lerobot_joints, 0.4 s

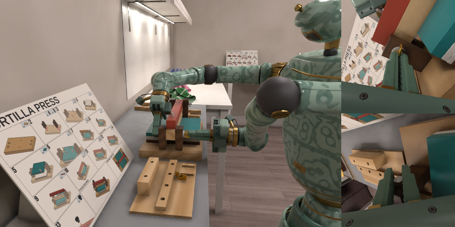R joints 101 37 -88 76 -86 67 -148, 652 -120 87, 21 61 -77, -24 -73 -64, 14. L joints 110 -5 -130 111 38 -120 -85, 534 -82 87, 95 -31 1, -7 -23 -97, 3. Torso joints 227. Base. Camera 743 675 397, -17 -94 -29, -98 18 -1
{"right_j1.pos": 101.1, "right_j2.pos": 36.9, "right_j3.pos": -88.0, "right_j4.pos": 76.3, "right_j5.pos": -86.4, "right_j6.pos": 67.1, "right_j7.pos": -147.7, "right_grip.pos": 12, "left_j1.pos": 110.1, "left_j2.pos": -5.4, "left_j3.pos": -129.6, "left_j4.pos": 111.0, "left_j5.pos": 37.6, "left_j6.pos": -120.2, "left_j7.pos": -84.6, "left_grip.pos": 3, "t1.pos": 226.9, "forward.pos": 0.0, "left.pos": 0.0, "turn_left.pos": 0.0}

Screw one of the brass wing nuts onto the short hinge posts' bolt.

{"right_j1.pos": 100.7, "right_j2.pos": 36.7, "right_j3.pos": -88.1, "right_j4.pos": 75.9, "right_j5.pos": -86.3, "right_j6.pos": 67.2, "right_j7.pos": -148.2, "right_grip.pos": 0, "left_j1.pos": 108.7, "left_j2.pos": -4.6, "left_j3.pos": -129.0, "left_j4.pos": 111.3, "left_j5.pos": 36.5, "left_j6.pos": -120.1, "left_j7.pos": -87.0, "left_grip.pos": 0, "t1.pos": 228.6, "forward.pos": 0.2, "left.pos": -0.1, "turn_left.pos": 0.0}
